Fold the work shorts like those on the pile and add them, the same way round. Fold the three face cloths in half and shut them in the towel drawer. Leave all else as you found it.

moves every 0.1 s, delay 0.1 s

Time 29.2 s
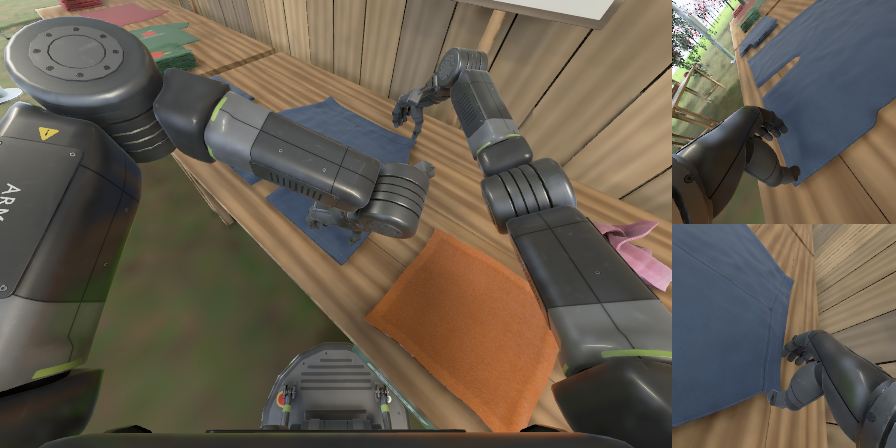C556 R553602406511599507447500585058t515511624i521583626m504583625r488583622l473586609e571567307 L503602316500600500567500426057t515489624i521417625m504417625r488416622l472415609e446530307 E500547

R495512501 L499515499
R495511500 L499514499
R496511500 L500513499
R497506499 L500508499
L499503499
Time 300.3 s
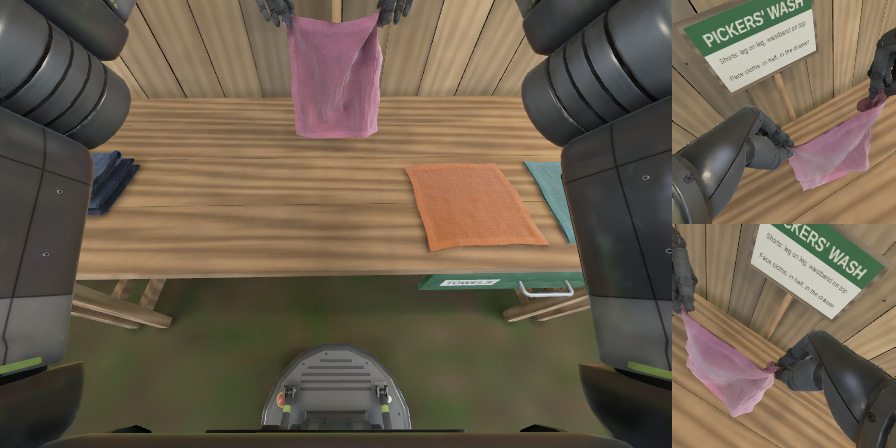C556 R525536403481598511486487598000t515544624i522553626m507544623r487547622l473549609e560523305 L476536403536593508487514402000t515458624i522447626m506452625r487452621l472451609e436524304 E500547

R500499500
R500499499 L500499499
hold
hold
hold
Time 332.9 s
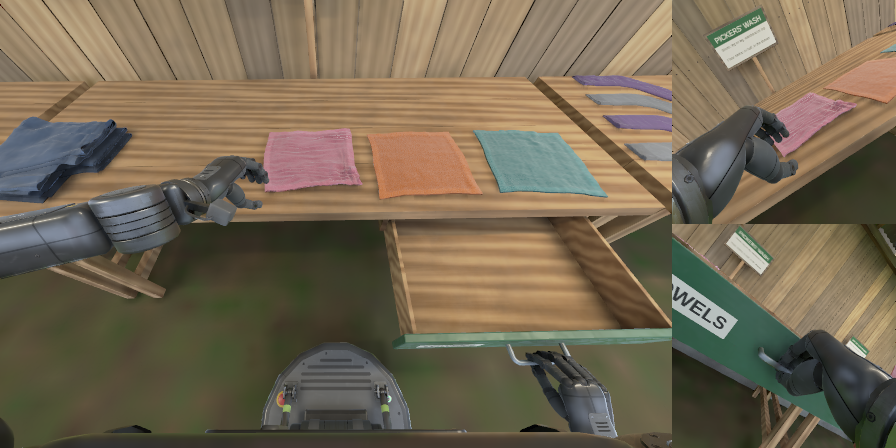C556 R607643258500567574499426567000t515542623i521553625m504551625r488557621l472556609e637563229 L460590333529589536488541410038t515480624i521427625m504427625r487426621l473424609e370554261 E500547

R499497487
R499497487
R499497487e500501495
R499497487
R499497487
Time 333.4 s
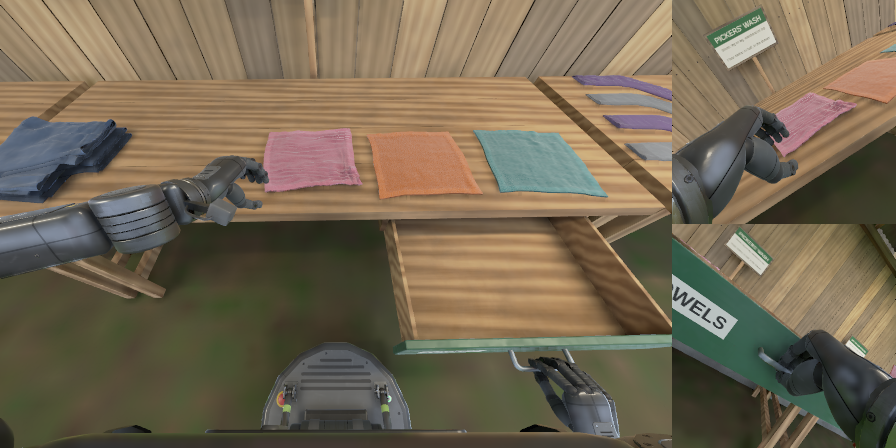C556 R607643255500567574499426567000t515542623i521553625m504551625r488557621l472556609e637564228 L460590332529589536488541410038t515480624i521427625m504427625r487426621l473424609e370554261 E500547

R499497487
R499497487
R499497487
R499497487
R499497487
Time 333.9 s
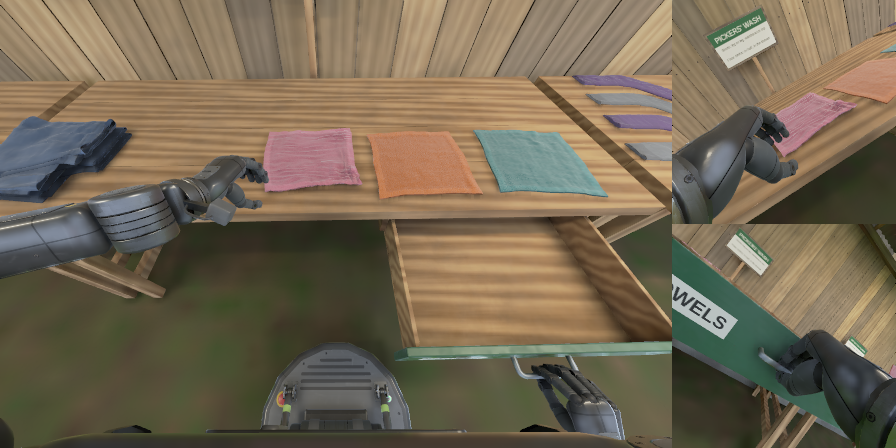C556 R607643252500567575499426567000t515542623i521553625m504551625r488557621l472556609e637565228 L460590332529589536488541410038t515480624i521427625m504427625r487426621l473424609e370554261 E500547

R498497487
R498497487t504529485r500495498
R499497487
R499497488
hold
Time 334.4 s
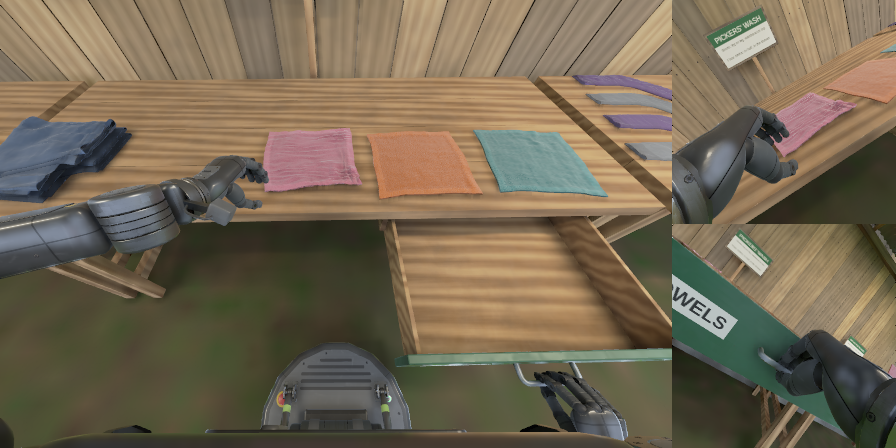C556 R607643249500567575499426567000t515542623i521553625m504551625r487557621l472556609e637566227 L460590332529589536488541410038t515480624i521427625m504427625r487426621l473424609e370554261 E500547

hold
hold
R499499499500500500500
hold
Rt505531484i499480491m501495498l503493498
hold
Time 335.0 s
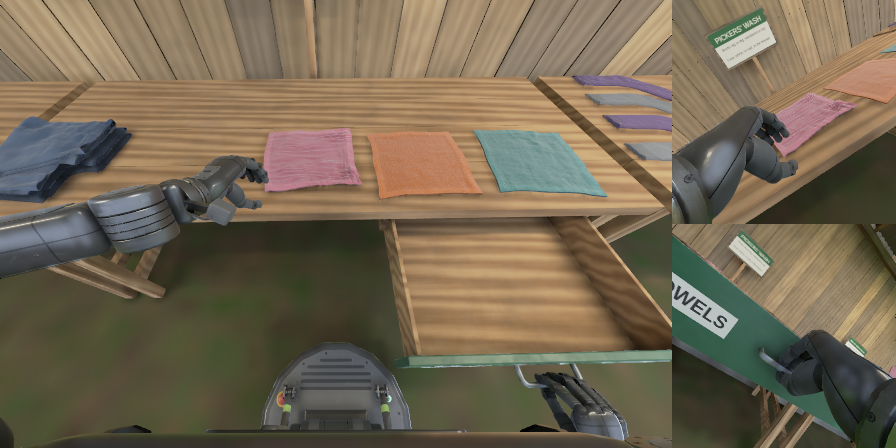C556 R607643249500567575497426567000t515542623i520552625m504551625r487556621l471555609e637566228 L460590333529589536488541410038t515480624i521427625m504427625r487426621l473424609e370554262 E500547

R500499500500500500500
hold
hold
hold
R500499500500500500500
hold
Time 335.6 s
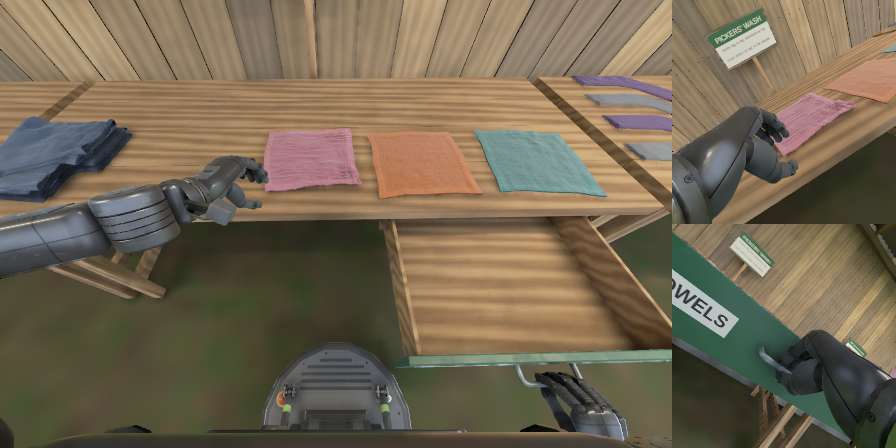C556 R608643249501567575496425567000t515542623i520552625m505550625r487555621l472554609e637566228 L460590333529589536488541410038t515480624i521427625m504427625r487426621l473424609e370554262 E500547

hold
Rt504531483
Rt503528486i500483492m500497499l502496498
R499498498500501503500t501512494i500493497m500499499r500499499l501498499
R498497494500502504500t500498500i501502501m500501500r500501500l500501500
R499497493499501504500t500497500i502503501r500501500
Rm500502500r500501500l500501500
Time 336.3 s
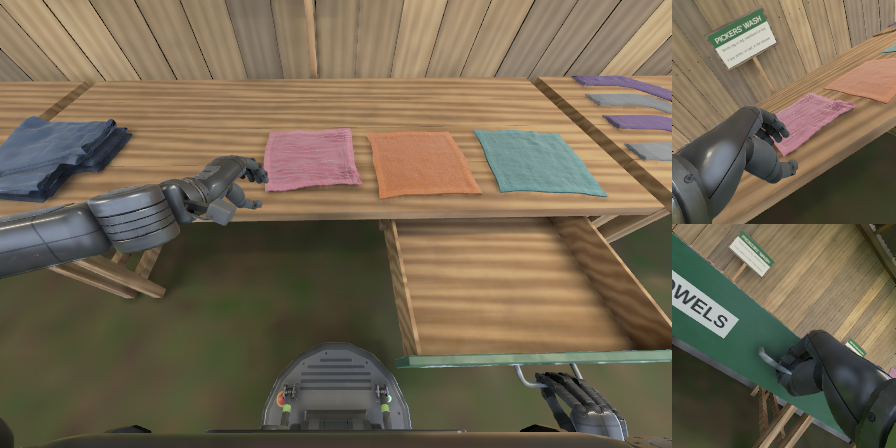C556 R607643249501566575497425566000t515540623i520553625m504550625r487556621l471555609e637566227 L460590333529589536488541410038t515480624i521427625m504427625r487426621l473424609e370554262 E500547

R499498496t500498500i500501499m500501499r500501499l500501500
R499498497500501501500t500497500i500502499m500502499r500502499l500503500
Rt500490501i500510500m500508498r500506499l501511500
Rt500485501i500516499m500516498r501512499l501515500
Rt501489501i500513499m500516498r501512500l501510500
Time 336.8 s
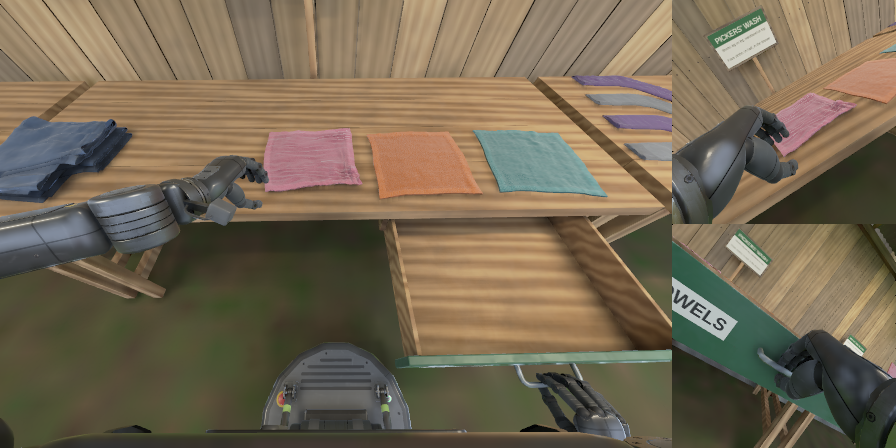C556 R607643248499567574500426567009t514535623i520560626m504558626r486562621l471560609e637566227 L460590333529589536488541410038t515480624i521427625m504427625r487426621l473424609e370554262 E500547

Ri501505499m500511499r501508501l501507500
Rm500502500r500501501
Rt500499500m500497501r500498500
Rr500497500
R499500501
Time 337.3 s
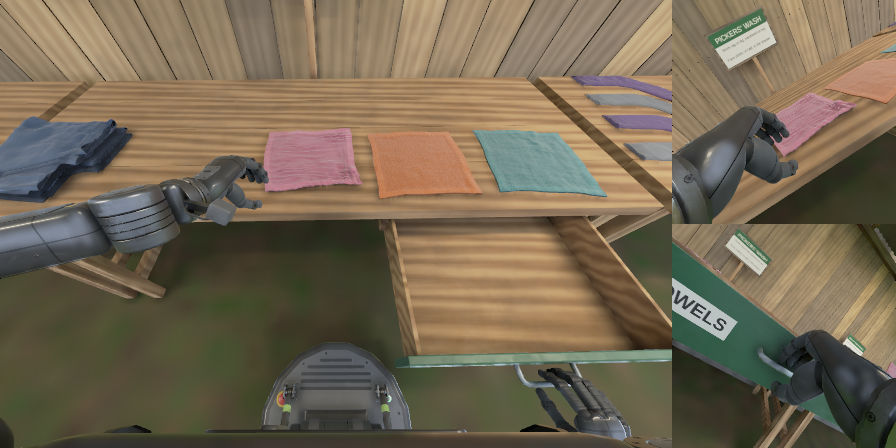C556 R607643247500567574500426567032t515524624i521571625m504572625r487572622l473572609e637566228 L460590333529589536488541410038t515480624i521427625m504427625r487426621l473424609e370554262 E500547

hold
hold
R500498501
R500497500
R500495498
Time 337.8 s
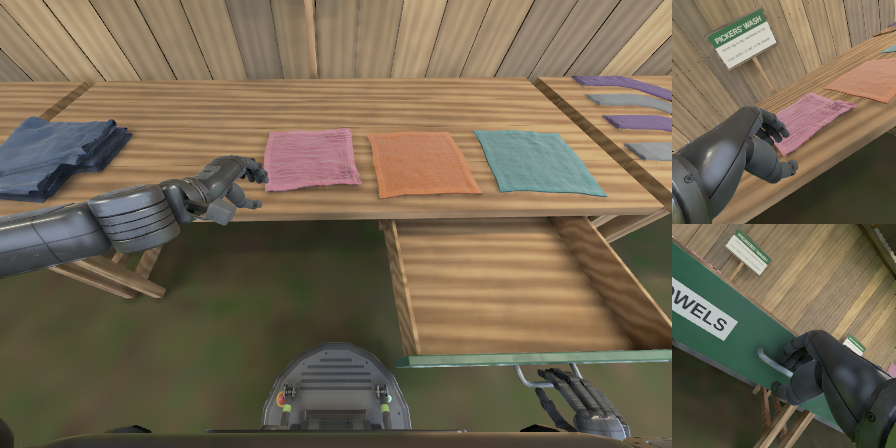C556 R607643248500567574500426567032t515524624i521571625m504570625r488570622l473572609e637566228 L460590333529589536488541410038t515480624i521427625m504427625r487426621l473424609e370554262 E500547

R500492496
R499488495
R499484494
R500479494
R500476495
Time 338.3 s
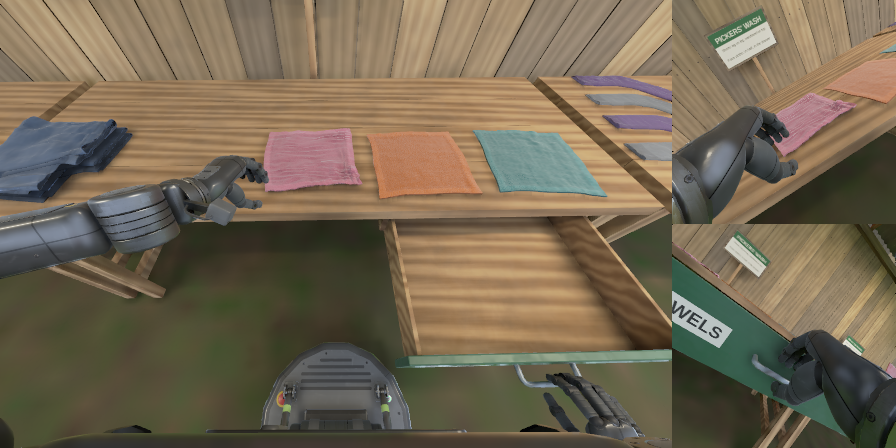C556 R607636245500567574500426567032t515524624i521571625m504570625r488570622l473572609e638561227 L460590333529589536488541410038t515480624i521427625m504427625r487426621l473424609e370554262 E500547

R500480498
hold
hold
hold
hold
R501485507t500498500i500501500m500502500r500502500l500502500 L498500505499499500500t500501500i500499500m500498500r500499500l500499500
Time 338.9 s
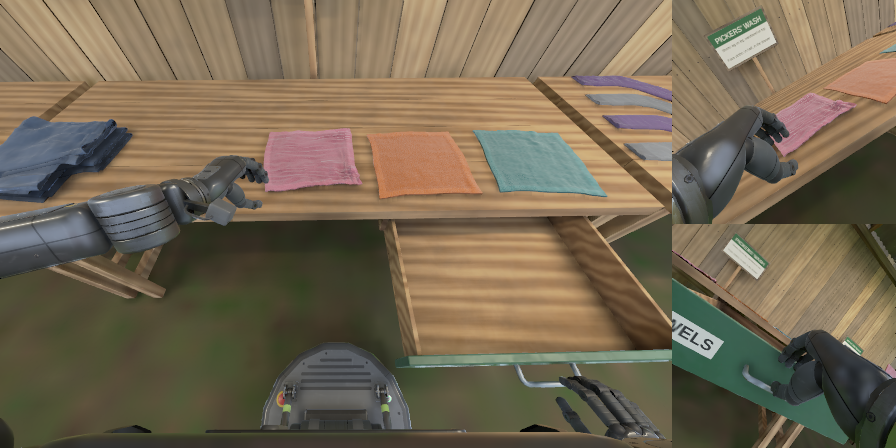C556 R607632244500567574500426567032t515524624i521571625m504570625r488570622l473572609e638557227 L460590333529589536488541410038t515480624i521427625m504427625r487426621l473424609e370554262 E500547

R502470515t500493500i500507500m500507500r500507500l500507500 L497500510498499501500t500504500i500496500m500495500r500496500l500496500
R502462521t500493500r500507500 L496499513498499501500
R501463524 L496500514498499501500
R501467528 L496500513498498501500
R500471532501499500500 L496500513498498502500
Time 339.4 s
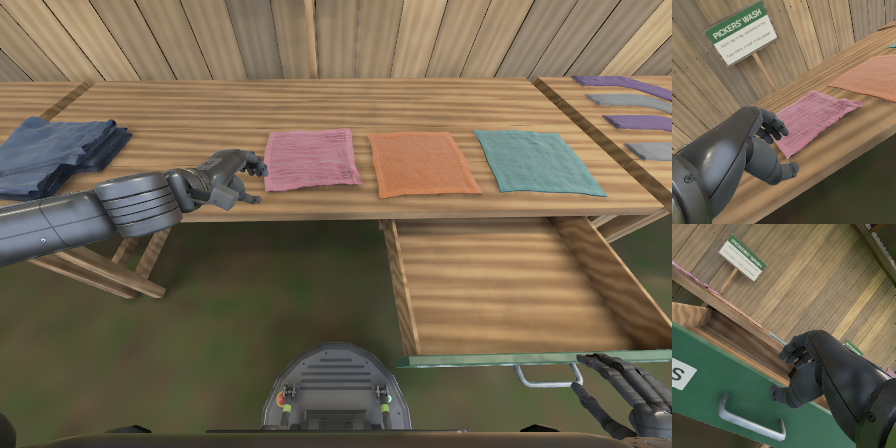C556 R608617253500567574500426567045t515517624i521577625m504577625r487577622l473579609e638540227 L459590337527590534489538408046t515483624i521423625m504422625r487423621l473421609e371553264 E500547

R499479536 L496500513498498502500
R497486540e492477493 L497500512498499501500
R495492542501500500500e495486493 L497500512498499501500
R494494542 L497500512498499501500
R492495541501500500500 L497500513498498502500
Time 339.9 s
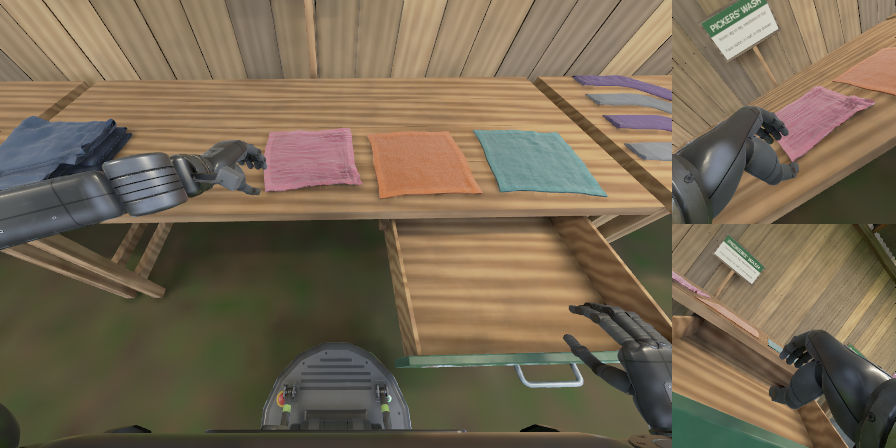C556 R607610272499566575499425566046t515517624i521577625m504577625r487577622l473579609e634524224 L457590343524592532490535407046t515484624i521423625m504422625r487422621l473420609e373552267 E500547

R491495541501500500500 L497500513498498502500
R490496541 L497500512498498501500
R489496541501500500500 L496501512498499501500
R489496540 L496501512498499501500
R488495540502500500500 L497501512498498502500
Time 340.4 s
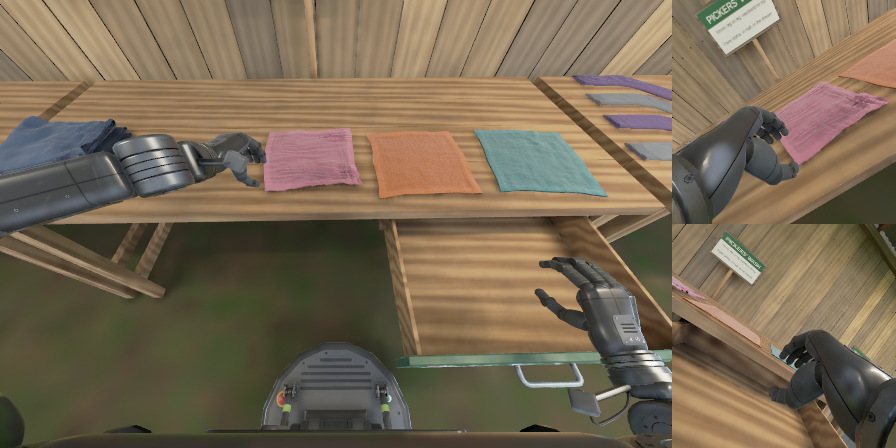C556 R602608294499565576499424565046t515517624i521577625m504577625r487577622l473579609e634527223 L455591350521594528492530405046t515484624i521423625m504422625r487422621l473420609e375551272 E500547

R486494540500500500500 L498501512498498502500e506494509
R484493539 L498501512498498501500
R481491537498500499500 L497500513498499501500
R478491535497501499500 L497501512498499501500
R475490534496501500500 L497500512498498502500
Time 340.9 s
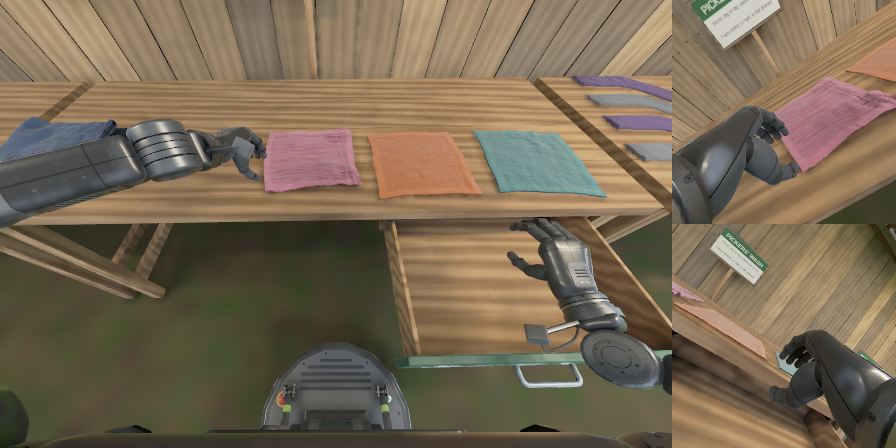C556 R595605312499566575499425566046t515517624i521577625m504577625r487577622l473579609e636534224 L454592356518595525494527404046t515484624i521423625m504422625r487422621l473420609e377550275 E500547

R473490532496500500500 L497501512498498502500
R471490531497500500500 L497501512498498502500
R471490530497500500500 L498501512498499501500
R470491529497500500500 L498501511498499501500
R469491528497500500500 L498500512498498501500
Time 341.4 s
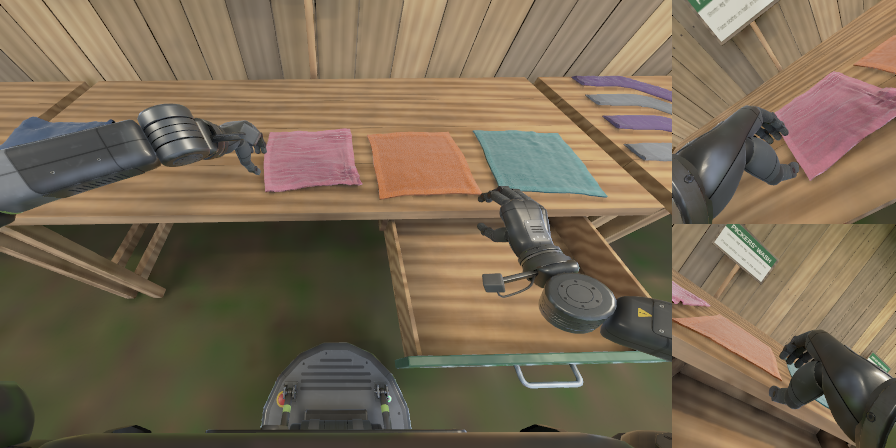C556 R581601328500571570500430571046t515517624i521577625m504577625r487577622l473579609e638550231 L453593361515596522496523403046t515484624i521423625m504422625r487422621l473420609e380549279 E500547

R469492527497500500500 L498500512498498501500
R469492527497500500500 L498500512498499502500
R468493527497500500500 L498501511498499502500
R468494528496500499500 L498501511497498502500
R468495528495500499500e478529544 L498501512497498502500
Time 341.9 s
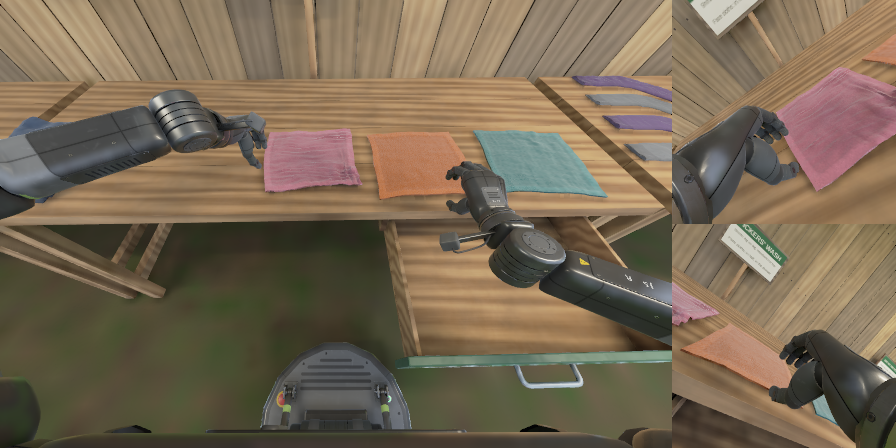C556 R566598342499575566500434575046t515517624i521577625m504577625r487577622l473579609e634572246 L452593367512598519498519402046t515484624i521423625m504422625r487422621l473420609e384549283 E500547

R468495529494499500500e475522545 L499501512497498501500
R468496529493499500500e473516545 L498501511498499501500e509495509
R468496528492499500500 L499501511498499501500
R468496527491499499500 L498501511498499502500
R467496527490499500500 L499503511497499502500
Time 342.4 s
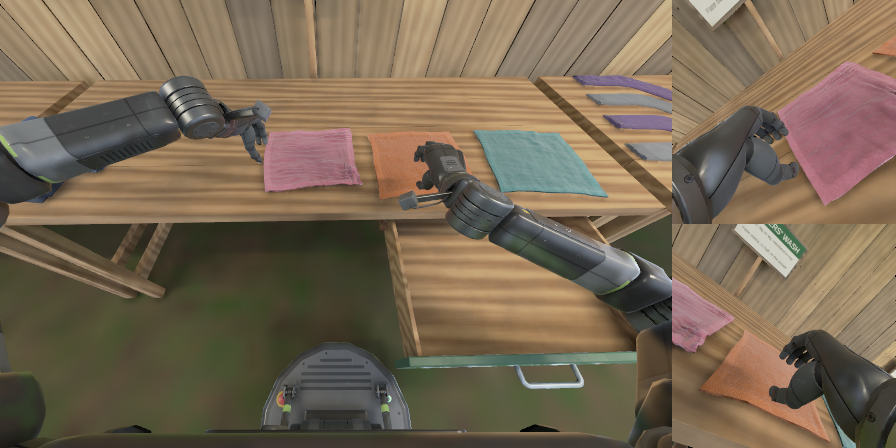C556 R550596356499583556498444583046t515517624i521577625m504577625r487577622l473579609e621582268 L452594373509599514500514401046t515484624i521423625m504422625r487422621l473420609e388547287 E500547

R467496528490499500500 L498503511497498502500
R467496527490499500500 L499503511497498502500
R467496527490499500500 L499502511497498502500
R467497527490499500500e462491534 L500502511497499502500
R467497528490500499500e461488532 L499502511498499501500
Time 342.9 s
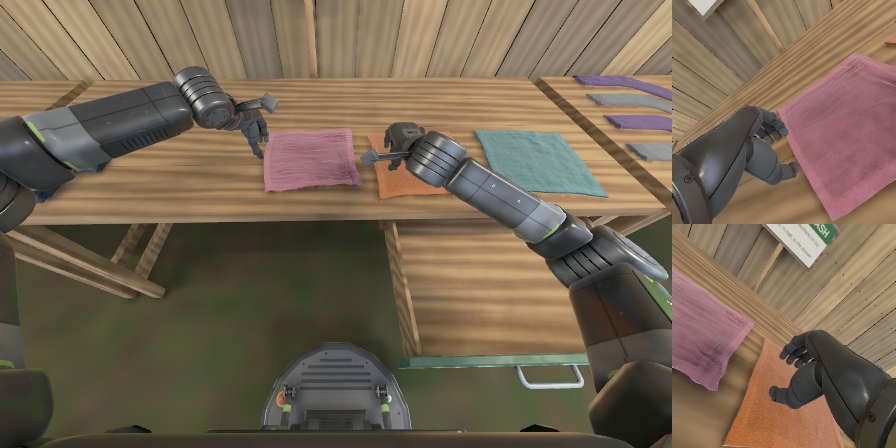C556 R533596369499591540497460591046t515517624i521577625m504577625r487577622l473579609e604583287 L451596379505600508502508400046t515484624i521423625m504422625r487422621l473420609e394547292 E500547

R468498528490500499500e460487529 L499503511498499501500
R470499528488499500500 L499503511497498502500
R472501527487499500500 L500503511497498502500
R474503526486499500500 L501503511498499502500
R475506525486499499500 L500503511498499502500
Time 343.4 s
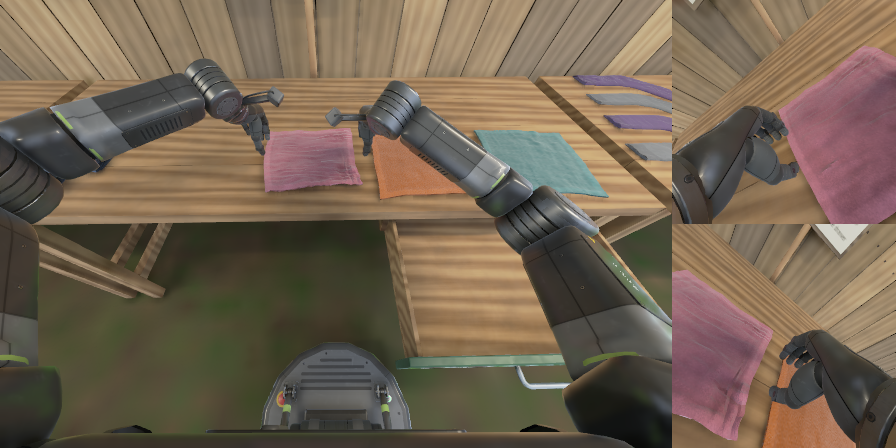C556 R518596383499598520495480598046t515517624i521577625m504577625r487577622l473579609e583576301 L450599385502600504504503400046t515484624i521423625m504422625r487422621l473420609e400547296 E500547

R476508525486499499500 L500503511497499502500
R478509524487500500500 L500502510
R486505515492500500500 L501501506499499501500
hold
hold
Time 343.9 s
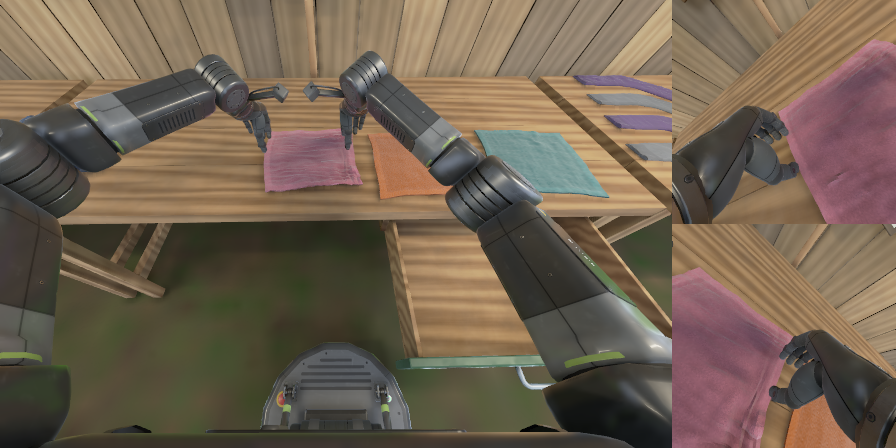C556 R508600392501600499493501600046t515517624i521577625m504577625r487577622l473579609e561567308 L451600389500600500506500400046t515484624i521423625m504422625r487422621l473420609e406548299 E500547

hold
R502500499 L500498499
hold
hold
R502499498
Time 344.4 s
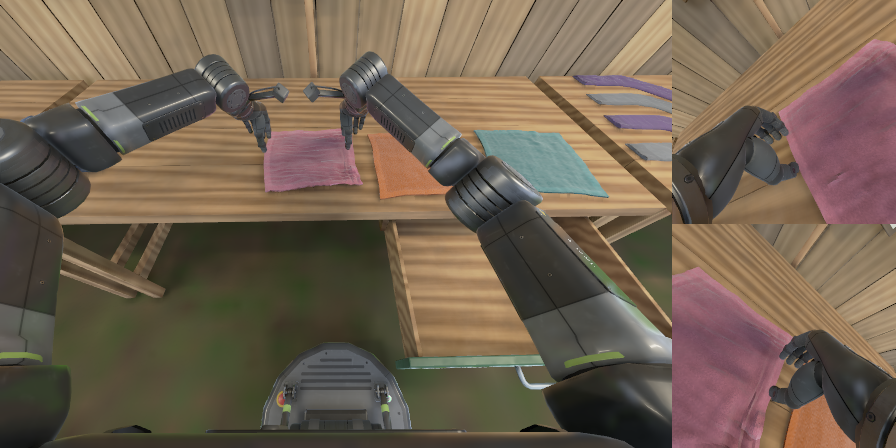C556 R508600392500600500494500600046t515517624i521577625m504577625r487577622l473579609e560567308 L450600389500600500506500400046t515484624i521423625m504422625r487422621l473420609e406548299 E500547

R502499498
hold
hold
R501502499 L501501498
R502505499 L502504497
R502508499 L503508496
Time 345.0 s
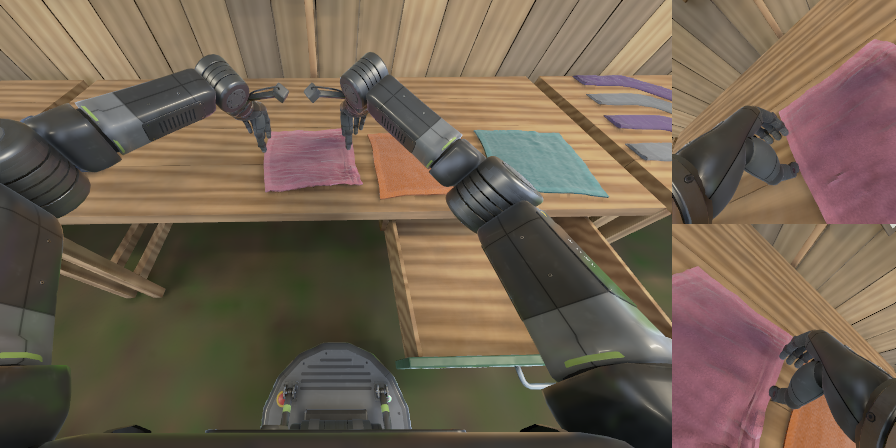C556 R508601392500600500494500600046t515517624i521577625m504577625r487577622l473579609e561568308 L450600389500600500506500400046t515484624i521423625m504422625r487422621l473420609e406548299 E500547

R503510499 L504510496500499500500
R502511499499499500500 L503511497
R502511499 L503511497e503503502
R501510499 L502510498500499500500
R501510499 L501510498
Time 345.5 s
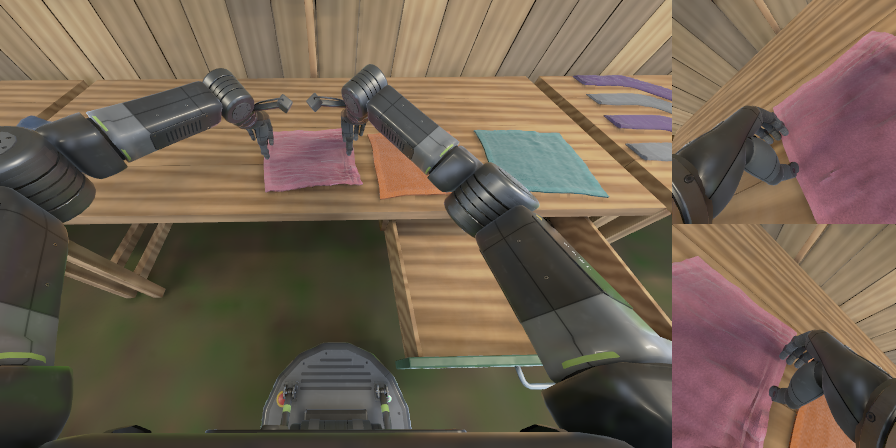C556 R509606392500600499493501600046t515517624i521577625m504577625r487577622l473579609e561570307 L451606388500600500507500400046t515484624i521423625m504422625r487422621l473420609e406550299 E500547

R501510499 L500510499
R500509498 L500509499
R500507498 L501507499
R501504499 L501505499
R501502499 L501502499
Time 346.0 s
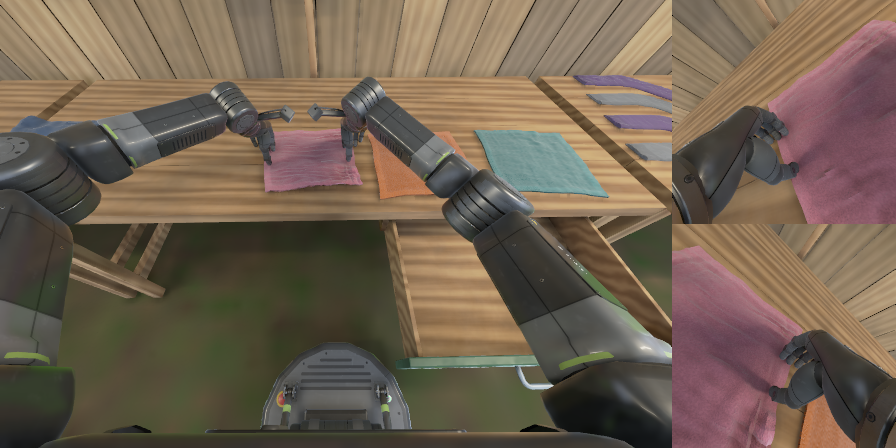C556 R509611392501600499493501600046t515517624i521577625m504577625r487577622l473579609e561573307 L451611388500600500508500400046t515484624i521423625m504422625r487422621l473420609e406552300 E500547

hold
hold
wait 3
R501498499 L502498498
hold
hold
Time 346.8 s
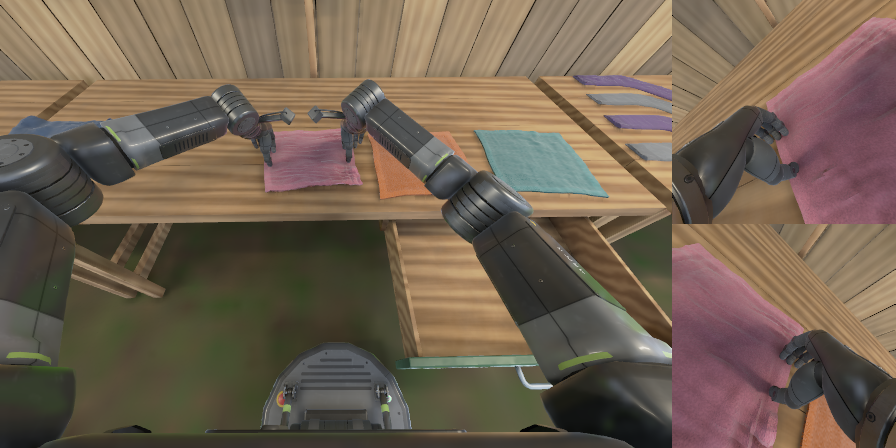C556 R509612392501600499493501600046t515517624i521577625m504577625r487577622l473579609e561573307 L452612388500600500508500400046t515484624i521423625m504422625r487422621l473420609e406552300 E500547

R501498498
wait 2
R500500499 L500499499
R500501499 L500500499
R500502499 L500502499
R501502499 L501503499
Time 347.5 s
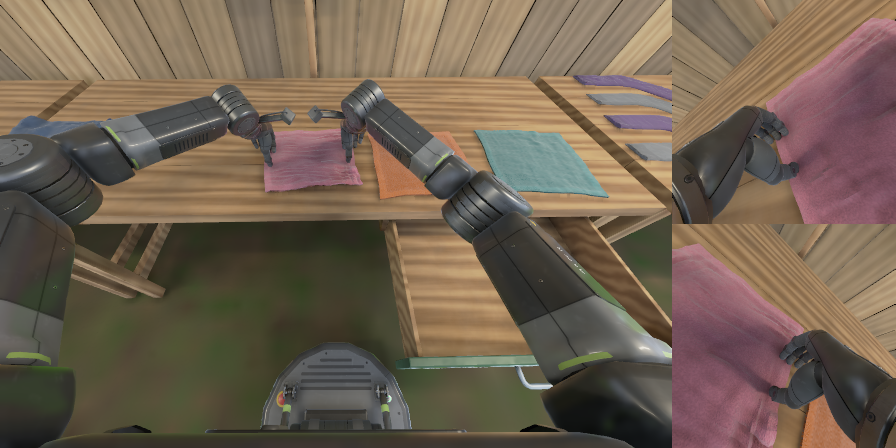C556 R509612392500600499493501600046t515517624i521577625m504577625r487577622l473579609e561573307 L452612388500600500508500400046t515484624i521423625m504422625r487422621l473420609e406552300 E500547

R501502499 L501503499
R501503499m500501500 L501503499
Ri500500501 Lm500500501
hold
hold
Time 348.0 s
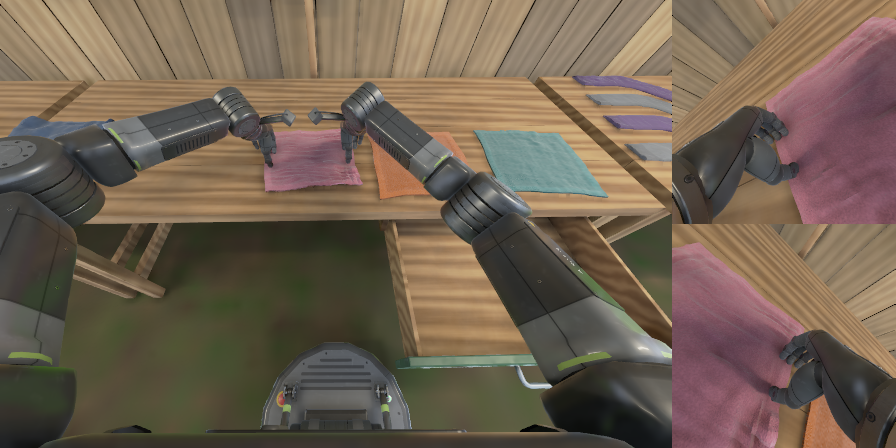C556 R509613393500600500493500600046t515516624i521577625m504577625r487577622l473579609e560574307 L452613388500600500508500400046t515484624i521423625m504423625r487422621l473420609e407553300 E500547

Lt501499500
Ri499500500
Rm499501501
hold
Rt500503500i500496500m500498501r500497500l500497500 Lt501497500i500502500m500503500r500503500l500502500
Rt500505500i500494500m500495500r500495500l500495500 Lt500495500i500504500m500505500r500505500l500504500
Rr500495500l500495500 L501503498i500505500l500504500
Rt500505500i500494500m500495500r500495500l500495500 Lt500495500m500505500r500505500l500505500
Rt500504500i501494500m500495500r500495500l500495500 Lt500496500i500504500m500505500r500505500l500505500
Rt500504500i501493500m500495500r500495500l499495500 Lt500496500i500504500r500505500l500505500
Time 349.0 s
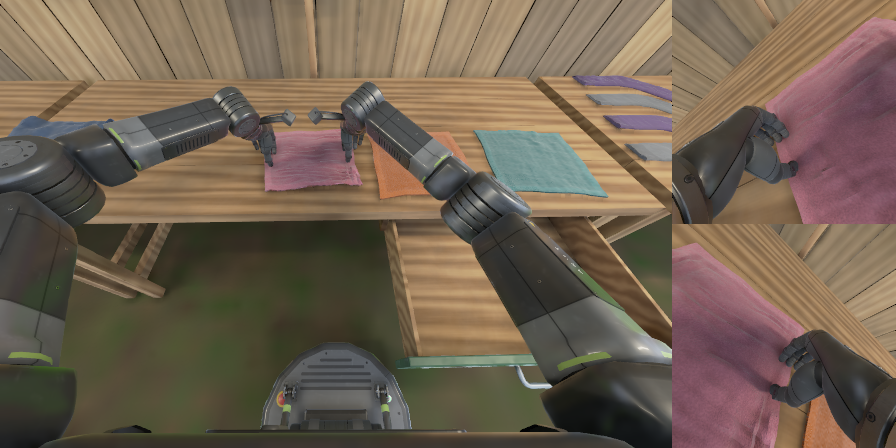C556 R509613393500600500493500600036t515521624i521571626m504571625r488571622l473573609e560574307 L452613388500600500508500400038t515481624i521428625m504428625r487428621l472426609e407553300 E500547

Rt500505500i500493500m500495500r500495500l499495500 Lt500495500i500504500m500504500r500505500l500505500
Rt500505500i500493499m500495500r500495500l500495500 Li500504500m500504500r500505500l500505500
Rt500505500i500493499m500495500r500495500l500495500 Lt501495500i500505500m500504500r500505500l500505500
Rt500506499i500493499m500495500r500495500l500495500 Lt501494500m500504500r500505500l500505500
R501503499500500500500t500506500i500495500m500496500r500495500l500495500 Li500505500m500504501r500505500l500505500
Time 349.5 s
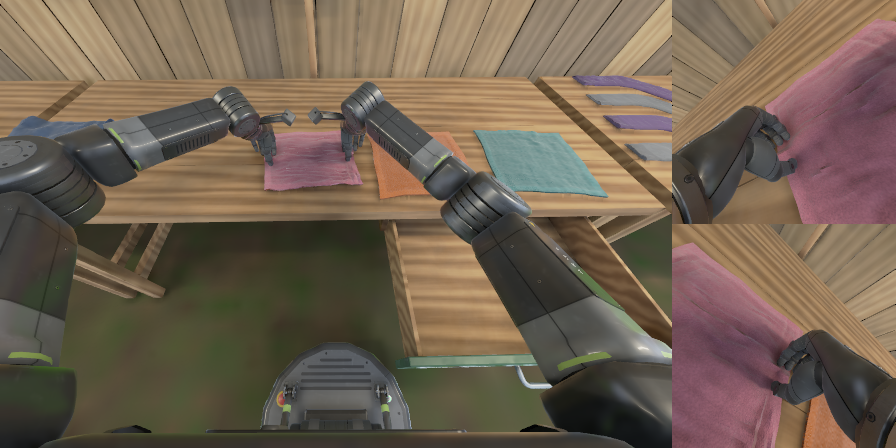C556 R509613393500600500493500600024t515525625i521563625m504564625r488564622l473566609e560574307 L452613388500600500508500400029t515477625i521433625m504434625r487436621l472433609e407553300 E500547

Rt500506500i500496500m500496500r500495500l500495500 L500504499t500494500i500505500m500504501r500505500l500505500
Rt500505500i500496500m500496500r500495500l500495500 Lt500494500i500505500m500505500r500505500l500505500
Rt500507500i500495500m500496501r500495500l500495500 Lt500494500i500505500m500505500r500505500l500506500
Rt500507499i500495500m500496500r500495500l500495500 L501503498t500493500i500505500m500505500r500505500l500506500
Rt500508499i500494500m500495500r500495500l500495500 Lt500493499i500506500m500505500r500505500l500506500
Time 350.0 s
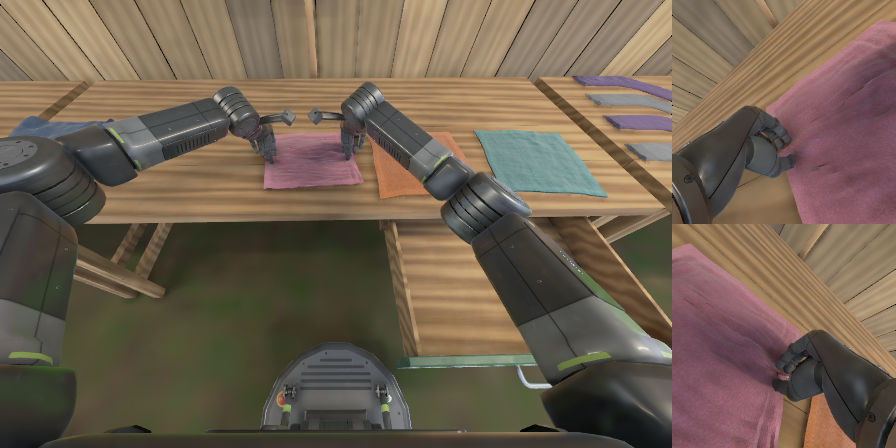C556 R509613393500600500493500600011t514530625i521556626m504557625r487556622l472557609e560574307 L452613389500600500508500400015t515470625i521440626m504441625r487444622l472442609e407553301 E500547

Rt501503499i500493499m500495500r500494500l500495500 Lt500492499i500506500m500505500r500505500l501506500
Ri500492498m500495500r500494500l500495500 L500504498t500492500i500506500m500505500r500505500l501506500
R501503498i499498499m500494500l500495500 Lt500493500i500507500m500505500r500505500
Ri499499499m500494499 L500504498t500498499i500508498m500506499
Rt500505499i499497499m500499499 L500504498t501492498i500505499m500503499
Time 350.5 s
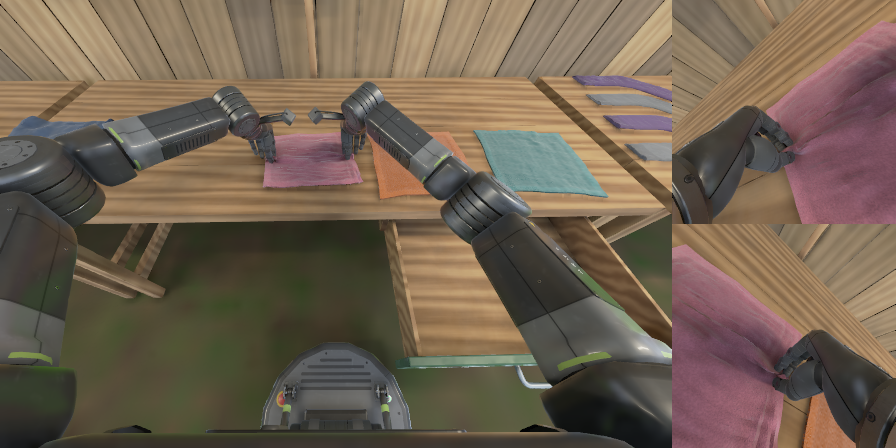C556 R509613393500600500493500600007t515530625i522552626m504552626r487548622l472550609e560574307 L452612389500600501508500400006t515466626i521445627m504445626r487451622l473450610e407553300 E500547

Rt502520494i499489496m501496497 Lt502476492i499511495m500507496
Rt504534486i498481492m501492495 Lt504461484i498517492m501510495
Rt506542478i498476488m501489493 L500503498t506452475i497523488m501513493
Rt505540479m501488494
Ri496476488
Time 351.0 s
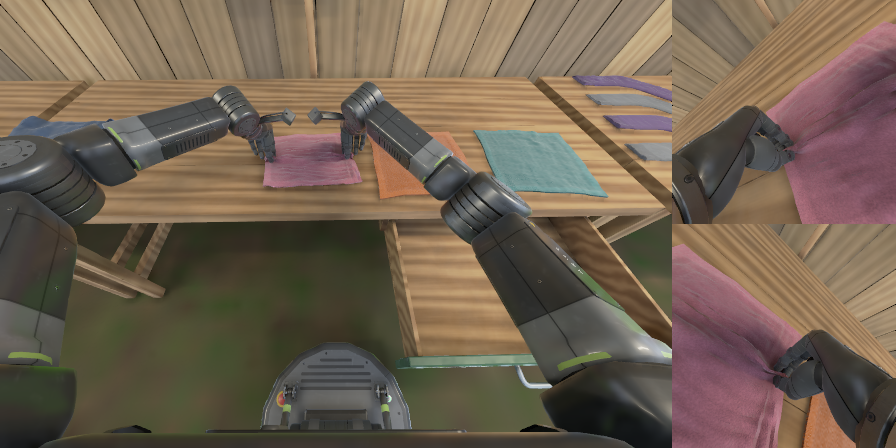C556 R509613393500600500493500600003t516534624i522552626m503551625r487547622l472548609e560574307 L452612388500600500508500400002t515464626i521447626m504447626r487453622l473451609e407553300 E500547

Rt505540480i497475488 L500504498
Rt505540479m504488494 Li497526487
R502503499i497474487
Rt505541478m502486493 L500503498
hold
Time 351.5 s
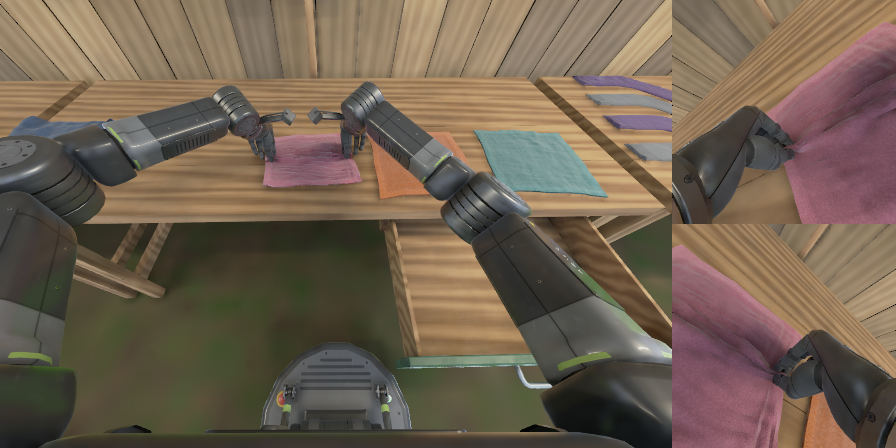C556 R508613393500600500493500600002t517535624i522552626m508552626r487547622l472548609e560574307 L452612388500600500508500400001t515462625i521446627m502447626r487453622l473451609e407553300 E500547

hold
L500504499
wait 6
L500503498
hold
hold
hold
hold
R503497499 L499498499
R503490499 L499491499
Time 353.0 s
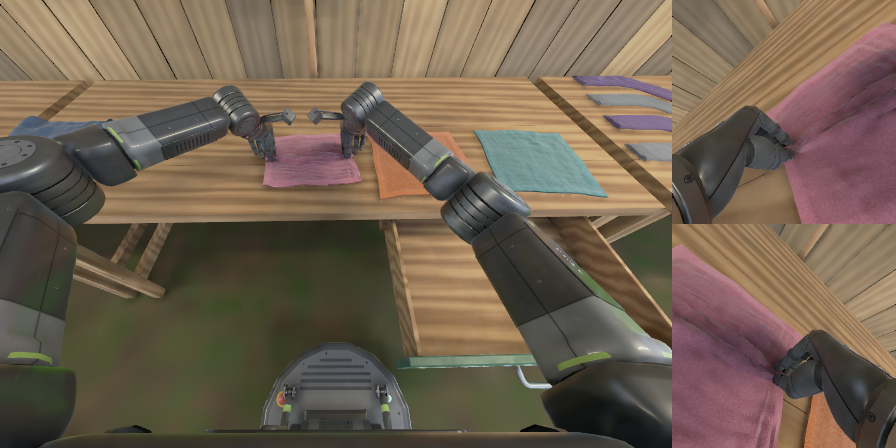C556 R508613393500600500492500600002t517535624i521552626m504551626r487547622l472548609e560574307 L452612388500600500508500400001t515462625i521446627m502447626r487453622l473451609e407553300 E500547

R502482499 L499483499
R501474498 L500475498
R501471498 L500472498
R502471498 L501473498
R502472499 L501473499
